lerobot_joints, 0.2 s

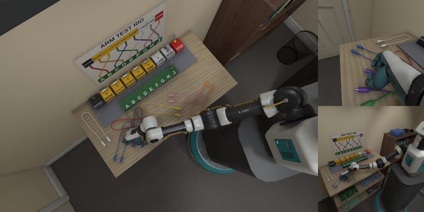R joints 44 4 50 21 -46 21, 705 -202 5, 18 50 -84, 94 -34 0, 11, tips 17 29 107, 18 66 107, 6 44 74, -10 40 66, -21 39 60. Torso joints 312. Base. Camera 557 -182 1096, -6 -18 -98, -96 29 1
{"j1.pos": 44.2, "j2.pos": 3.6, "j3.pos": 49.7, "j4.pos": 20.9, "j5.pos": -45.9, "j6.pos": 21.5, "grip.pos": 12, "thumb_x.pos": 17.1, "thumb_y.pos": 28.7, "thumb_z.pos": 106.6, "index_x.pos": 17.6, "index_y.pos": 66.0, "index_z.pos": 107.5, "middle_x.pos": 6.1, "middle_y.pos": 43.7, "middle_z.pos": 74.5, "ring_x.pos": -9.9, "ring_y.pos": 40.2, "ring_z.pos": 66.3, "little_x.pos": -21.5, "little_y.pos": 39.2, "little_z.pos": 60.0, "t1.pos": 312.3, "forward.pos": 0.0, "left.pos": 0.0, "turn_left.pos": 0.0}

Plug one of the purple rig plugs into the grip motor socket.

{"j1.pos": 44.8, "j2.pos": 3.5, "j3.pos": 46.3, "j4.pos": 21.6, "j5.pos": -43.2, "j6.pos": 20.2, "grip.pos": 11, "thumb_x.pos": 17.2, "thumb_y.pos": 28.7, "thumb_z.pos": 105.9, "index_x.pos": 17.5, "index_y.pos": 65.9, "index_z.pos": 107.5, "middle_x.pos": 6.1, "middle_y.pos": 43.7, "middle_z.pos": 74.7, "ring_x.pos": -10.2, "ring_y.pos": 40.2, "ring_z.pos": 66.2, "little_x.pos": -20.6, "little_y.pos": 38.6, "little_z.pos": 59.8, "t1.pos": 312.3, "forward.pos": 0.0, "left.pos": 0.0, "turn_left.pos": 0.0}
